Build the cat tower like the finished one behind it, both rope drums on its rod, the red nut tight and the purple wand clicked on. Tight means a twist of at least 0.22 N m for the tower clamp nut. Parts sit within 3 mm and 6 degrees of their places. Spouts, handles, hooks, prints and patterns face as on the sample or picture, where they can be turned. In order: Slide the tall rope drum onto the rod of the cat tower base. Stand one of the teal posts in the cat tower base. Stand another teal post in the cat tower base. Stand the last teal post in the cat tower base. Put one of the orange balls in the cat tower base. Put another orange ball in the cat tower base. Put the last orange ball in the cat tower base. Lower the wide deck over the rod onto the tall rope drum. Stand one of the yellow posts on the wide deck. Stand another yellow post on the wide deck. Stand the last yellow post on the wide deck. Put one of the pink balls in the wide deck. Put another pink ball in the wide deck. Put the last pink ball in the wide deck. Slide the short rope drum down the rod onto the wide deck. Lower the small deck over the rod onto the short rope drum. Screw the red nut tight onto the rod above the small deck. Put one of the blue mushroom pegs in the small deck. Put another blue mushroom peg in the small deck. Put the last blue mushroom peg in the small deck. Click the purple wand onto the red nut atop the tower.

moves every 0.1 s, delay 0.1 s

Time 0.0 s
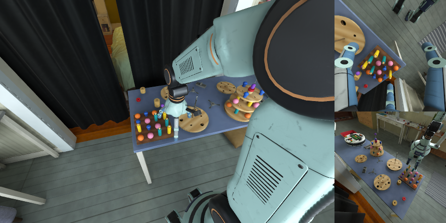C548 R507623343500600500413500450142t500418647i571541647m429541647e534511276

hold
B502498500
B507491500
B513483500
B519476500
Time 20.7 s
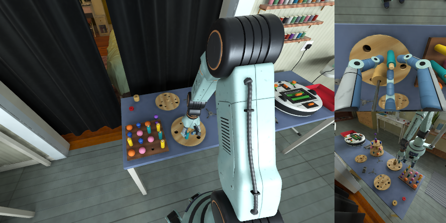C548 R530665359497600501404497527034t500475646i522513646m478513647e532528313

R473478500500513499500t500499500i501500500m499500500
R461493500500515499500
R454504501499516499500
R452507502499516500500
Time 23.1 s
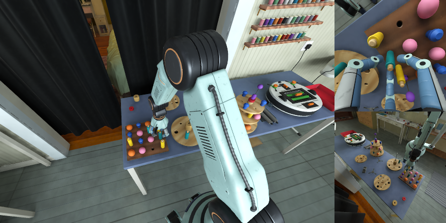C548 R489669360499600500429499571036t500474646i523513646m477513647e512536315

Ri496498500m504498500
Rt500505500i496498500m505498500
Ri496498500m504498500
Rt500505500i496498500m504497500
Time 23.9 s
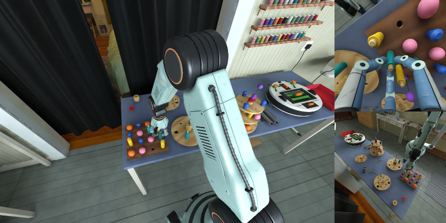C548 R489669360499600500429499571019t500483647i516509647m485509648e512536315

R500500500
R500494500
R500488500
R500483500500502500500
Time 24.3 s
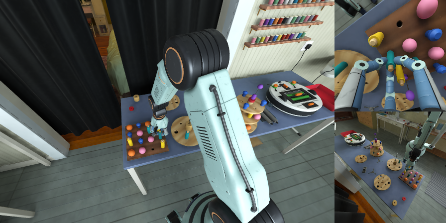C548 R489668360499600500429499571017t500484646i515509646m486508647e512535314

R502480501500504500500
R512481510500509500500
R523486519500514500500
R530494526500517500500
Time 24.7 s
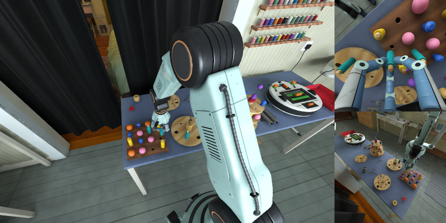C548 R492660363499600501437499578017t500484646i515509646m486508647e516531311

R534501528500518500500
R536505529500517500500
R536505530500517500500
R535505529500517500500
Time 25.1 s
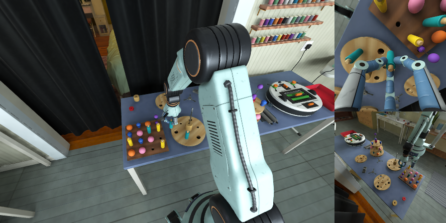C548 R508660375499600500459499591017t500484646i515509646m486508647e522533316

R533505527500516499500
R526503522501513499500
R518502515501509500500
R510501507i489493494m512495493
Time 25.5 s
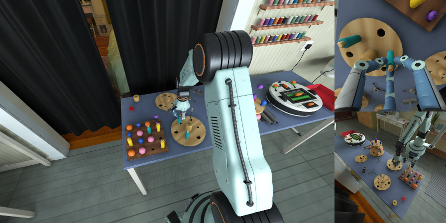C548 R521662386499600501481499598017t500484646i515509646m486508647e528538323

hold
R500500500
hold
R500501500500501500500
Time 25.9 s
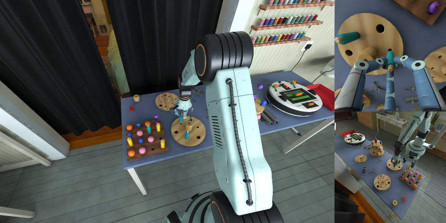C548 R522662387499600501482499598017t500484646i515508646m486508646e529539324

R500504500t500509495i488492493m513494493
R499508499i487492493
R499510499t500510495m513493493
R500509500m514493493
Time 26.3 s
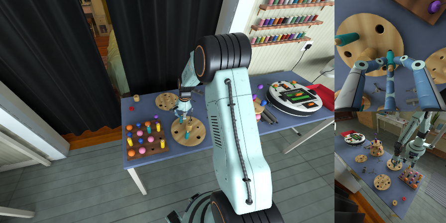C548 R522664387499600501483499599016t500484646i515508646m486508646e529540325

R500509500i486492493
R500508500i486492492m514493492
R500505500m515493492
Rt500511495i485491492
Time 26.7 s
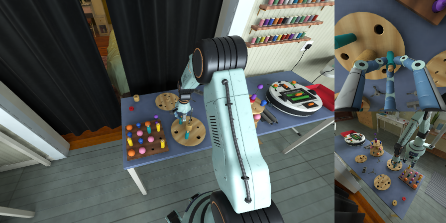C548 R522668387499600501483499599016t500485646i515508646m486508646e529542327

Rm515492492
hold
Rt500509496i488493494m512494494
Rt500503499i496498498m504498498
Rt500499500i501501500m499501500
Rt500497500i503502500m497502500
Rt500495500i504502500m496503500
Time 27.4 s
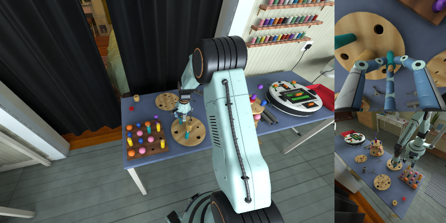C548 R522668387499600501483499599018t500484646i516509646m485508646e529542327

Rt500492500i506503500m494504500
Ri504503500
hold
R500498500
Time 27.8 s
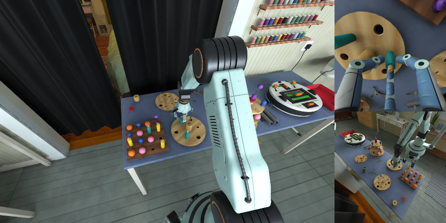C548 R522668387499600501483499599031t500476646i521512646m480512646e529542327

R500489500
R498479499t500500501
R490473496
R479474493500499500500t500499500i501500500m499500500
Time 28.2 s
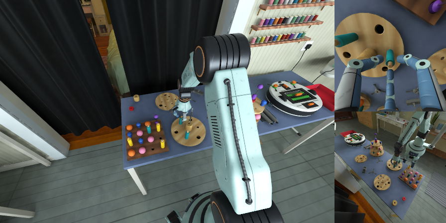C548 R522663386499600501483499599034t500475646i521513646m478513646e529539324

R466486489500498500500t500499500
R456499487500497499500
R452505485
R453506485500498500500
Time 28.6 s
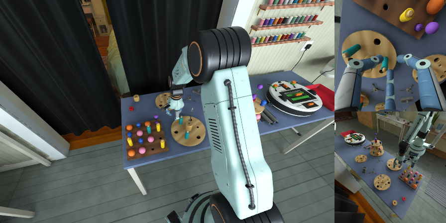C548 R508657382500600501481499598035t500474647i522513646m478513646e523536319

R454505485500498501500
R453505485500498501500
R453505486499497500500
R455505486
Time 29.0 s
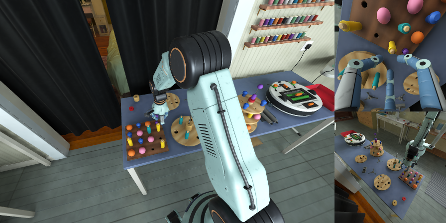C548 R487659376500600501478499598036t500474647i522513646m477513646e514537317

R465504489500498501500
R477503492
R488501496
R496500499500500500500
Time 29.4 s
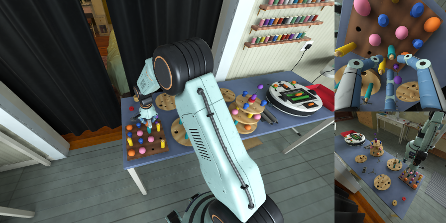C548 R471661371500600501475499597036t500474647i522513646m477513646e506540316

hold
hold
R501506500
R501512500
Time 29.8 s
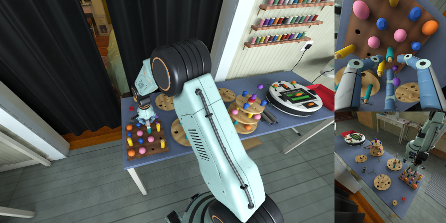C548 R470661370500600501475499597036t500474647i522513646m477513646e506540316

R501514501
R500514501500499500500
R500512500
R500510500
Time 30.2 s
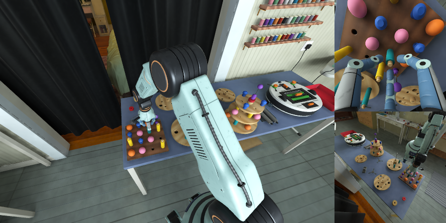C548 R470667371500600500474499597036t500474647i522513646m477513646e504543318

R500506500
hold
hold
Rt500505500i497498500m504498500
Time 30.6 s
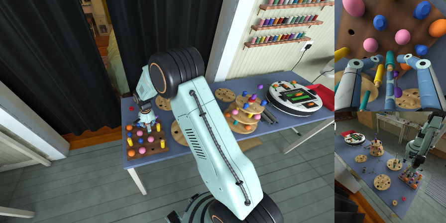C548 R470670371500600501474499597036t500474647i522513646m477513646e504545319

hold
Rt500505500i497498501
Rt500505500i496498500m504498500
Rt500505500i496498500
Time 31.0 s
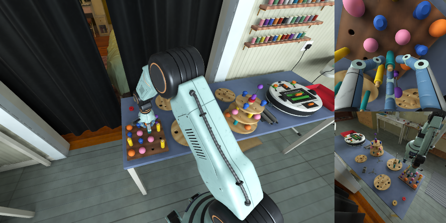C548 R470670371500600501474499597027t500479647i520511647m481511646e504545319

Rt500505500i495498500m504498500
Rt500505500i496498500m504498500
Rt500505500i496498500m504498500
Rt500503498i496498498m503498498
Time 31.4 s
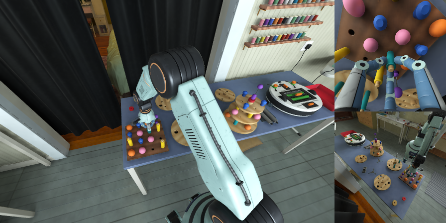C548 R470670371500600501474499597019t500484647i516509647m484509647e504545319

Rt500507496i490494495m509494495
Rt500512493i484490490m515491491
Rm516491491
R500499500
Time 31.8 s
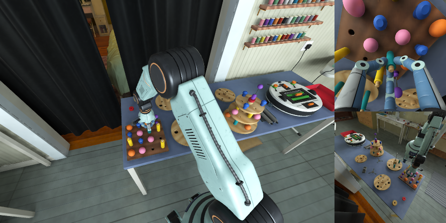C548 R470670371500600501474499597016t500485646i515509646m485508646e504545319

R500493500
R500486500
R500479500
R500472500500501500500
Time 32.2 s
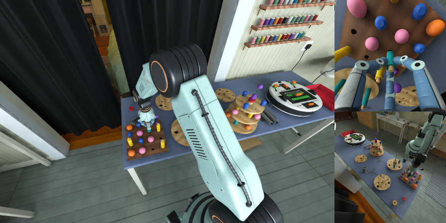C548 R470665371500600501474499597016t500485646i515508646m485508646e504543318

R502461502
R506453505500501500500
R515455513
R525464523499501500500
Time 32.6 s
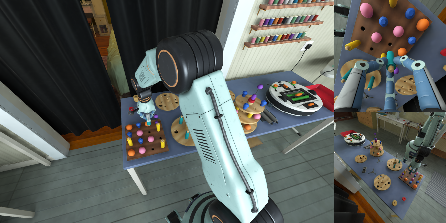C548 R472647372499600501475499597016t500485646i515508646m485508646e509535312

R533481531
R538497535500501500500
R540506537500502499500
R540510536
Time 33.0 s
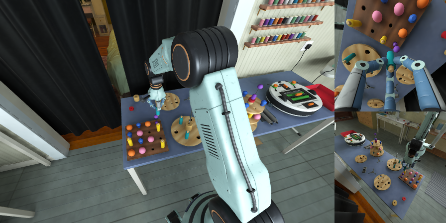C548 R488641386499600500477500597016t500485646i515508646m485508646e516534315

R539511535500501500500
R540511536501501500500
R541511534501501500500m516493491
R543511529
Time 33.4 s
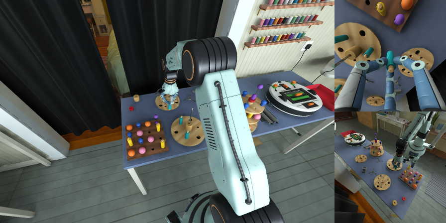C548 R506646401499600500479500598016t500486646i515508646m485508646e522542325

R546511517501501499500
R548512502501502499500
R546511484
R541509469500501500500
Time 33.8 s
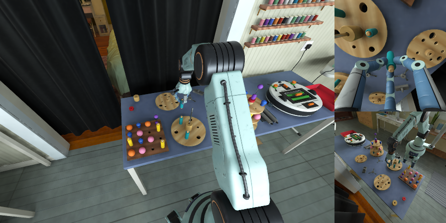C548 R526651406500600500481499598016t500486646i515508646m485508646e531546331

R536507460500501500500i484492491m515493492
R534507457
R532508457500501499500
R529511460
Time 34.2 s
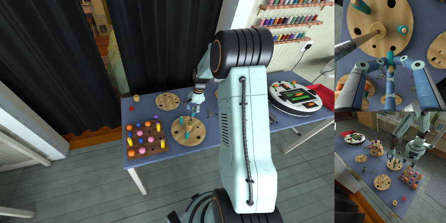C548 R542654389499600501482499598016t500486646i515508646m485508646e538537323

R520517473499501500500
R510520488
R503514496
R501504499
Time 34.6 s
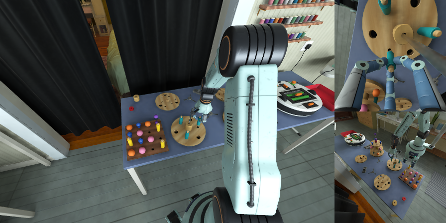C548 R550662379499600501483499599016t500486646i515508646m485508646e542534321

hold
hold
R499504499502501500500
R499508498503501500500
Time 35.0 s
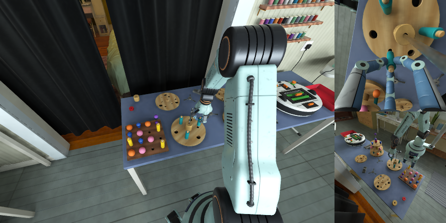C548 R550662379500600501483499599016t500486646i515508646m485508646e542535321

R500509498502500500500
R500509499
R500509500
R500508500
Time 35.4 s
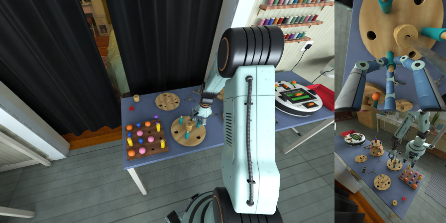C548 R550666378500600504483496599016t500486646i515508646m485508646e542535322

R500505500
R500502500501500500500
R500500500
hold
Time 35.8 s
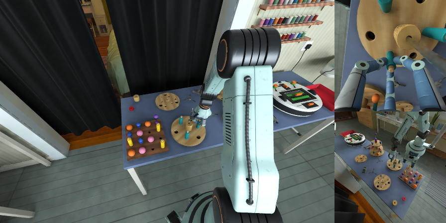C548 R550668378500600504483496599016t500486646i515508646m485508646e542537323

Rt500508496i487494493m512495494
Rt500503499i496498498m504498498
Rt500499500i501500500m499500500
Rt500497500i503501500m497501500
Rt500495500i504502500m496502500
Rt500491500i506504500m493504500
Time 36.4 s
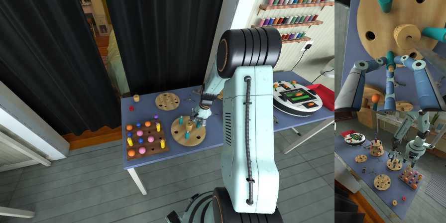C548 R550668378500600504484496599021t500483646i517509646m483509646e542537323

Ri504503500m495503500
Rm498502500
R500498500
R500489500
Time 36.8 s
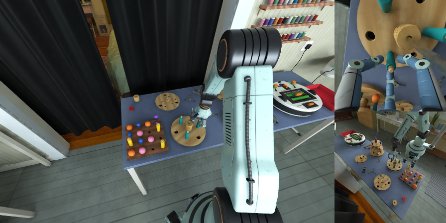C548 R550668378500600504484496599034t500475646i521512646m478513646e542537323

R500477500
R500463500
R500453501500499500500m500500501
R499449501499497500500
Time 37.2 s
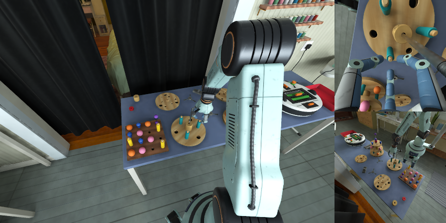C548 R550655378500600505483495598034t500475646i521513646m479513646e541531317

R497450500499497500500
R492450502499498500500
R486451503499498500500
R477458506500497499500
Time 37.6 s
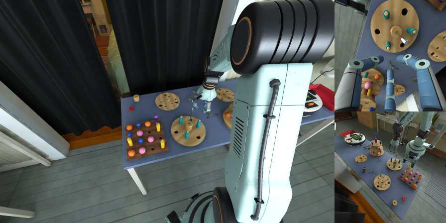C548 R547633379499600504479496598034t500475646i521513646m478513647e540523306

R467467509t500494500i506503500m494503500
R458484510499498500500t500493500i507504500
R453499511499497500500m494503500
R451511510499497501500
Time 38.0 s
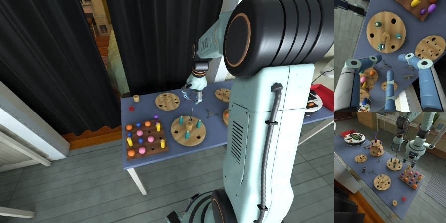C548 R531621383500600503476497597044t500469646i526515646m474515647e536521302

R452518507500498501500
R454523500500498500500
R456524492500497500500
R459524484500497501500
